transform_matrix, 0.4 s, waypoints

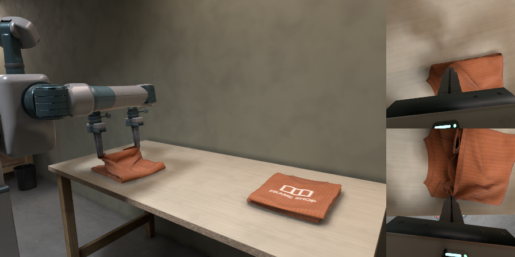R 433 91 100, 0 -10 -100, -9 -99 10, 3. L 667 69 99, 0 -10 -100, -10 -99 10, 2. Base. Camera -356 -1199 503, 76 62 -19, 63 -78 -3
right matrix: 0.996 -0.094 -0.002 0.433 -0.094 -0.991 -0.098 0.091 0.007 0.097 -0.995 0.100; gripper: 0.003
left matrix: 0.995 -0.098 -0.001 0.667 -0.098 -0.990 -0.098 0.069 0.008 0.098 -0.995 0.099; gripper: 0.002
base: 0.000 0.000 0.000

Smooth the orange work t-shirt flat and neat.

right matrix: 0.996 -0.094 -0.002 0.433 -0.094 -0.988 -0.122 0.107 0.009 0.122 -0.992 0.087; gripper: 0.000
left matrix: 0.995 -0.099 -0.001 0.668 -0.098 -0.988 -0.122 0.083 0.011 0.121 -0.993 0.085; gripper: 0.000
